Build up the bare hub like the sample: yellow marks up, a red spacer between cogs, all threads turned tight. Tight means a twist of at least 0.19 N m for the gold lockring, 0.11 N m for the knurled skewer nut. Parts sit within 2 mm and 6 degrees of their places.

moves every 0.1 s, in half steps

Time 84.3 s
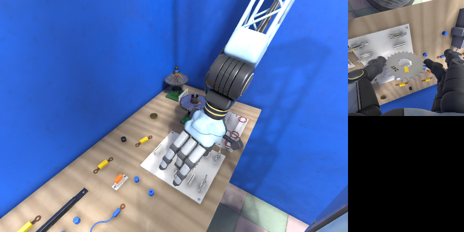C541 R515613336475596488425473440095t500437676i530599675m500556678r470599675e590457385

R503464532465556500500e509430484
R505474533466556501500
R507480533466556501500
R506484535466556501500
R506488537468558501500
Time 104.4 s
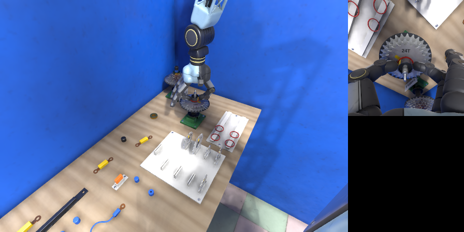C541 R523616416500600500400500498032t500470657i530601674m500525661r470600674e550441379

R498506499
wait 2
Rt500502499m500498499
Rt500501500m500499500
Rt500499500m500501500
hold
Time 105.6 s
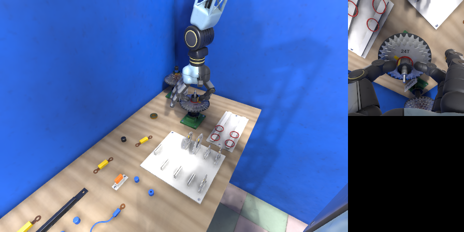C541 R522616416500600500400500498041t500465657i530601674m500529661r470600674e550441379

Rt500501500i500512492m500502499r500513492
Ri500515490r500516490
Rt500502501i500516489r500516489
Ri500513490r500513490
Ri500510493r500509493
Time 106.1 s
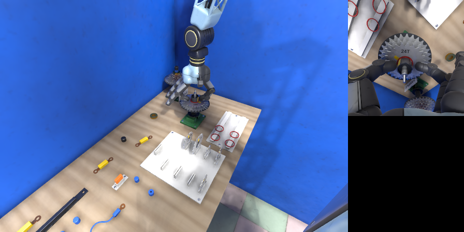C541 R522616416500600500400500498041t500467658i530620661m500531660r470620661e550441379

Ri500506495r500506495
R500490500t500497500m500503500
R500474500t500493505m500507505
R500452492502498501500t500490510i500501499m500509510r500501499
R503430476502494501500t500488514m500511514
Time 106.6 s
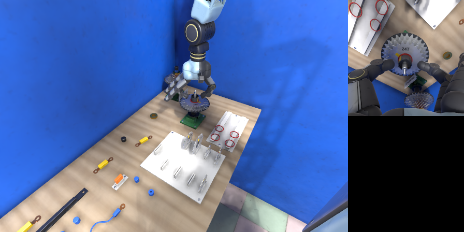C541 R522610415500600501400500497056t500459665i530624657m500539667r470624657e551437377

R503436449501480502500t500488513m500511513
R503464420501460502500t500489509m500511508
R504500401503446503500t500489504m500510504
R503520397503438503500t500489501m500510501
R503528397503438503500t500489500m500511501
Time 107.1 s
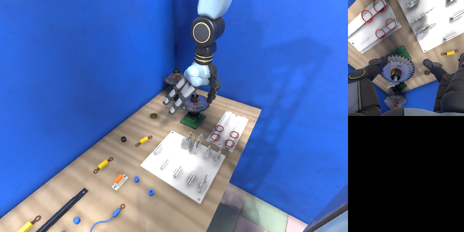C541 R523605393496600503410498457091t500441676i530624657m500556678r470625657e547424371

R505532397505438504500m500509500
R504534401505440504500e393516466
R502534407506442502500e393526466
R505536420506454500500t500499500e399536468
R505538435506470500500
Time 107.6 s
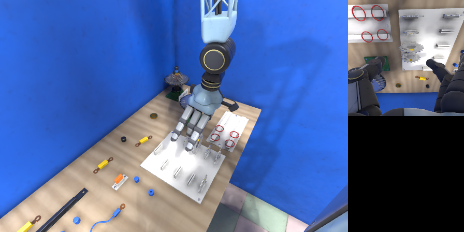C541 R524614370492600506441500420103t500436676i530624657m500563678r470625657e522429363

R501538452502484501500
R497534474500494500500
R500526492
R500514500
hold
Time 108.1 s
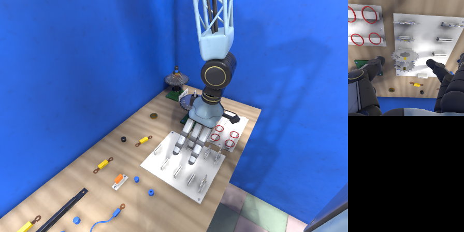C541 R524621365491599506444500417104t500435676i530624657m500563678r470625657e512438361

hold
hold
R500516500
R498534501
R495548503
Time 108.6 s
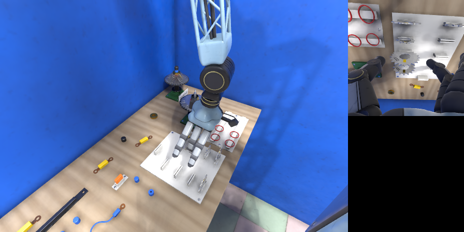C541 R524626366491599506444500417104t500435676i530624657m500563678r470625657e510442362

R494552505
R497544503
R499532502
R500516500
hold
